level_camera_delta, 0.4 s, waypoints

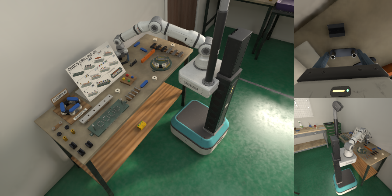R -310 1116 1451, 0 100 0, 88 0 47, 92. Base. Camera 1136, -6 75 66, 100 8 0

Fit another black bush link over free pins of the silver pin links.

R500500500500501500476 B500500500
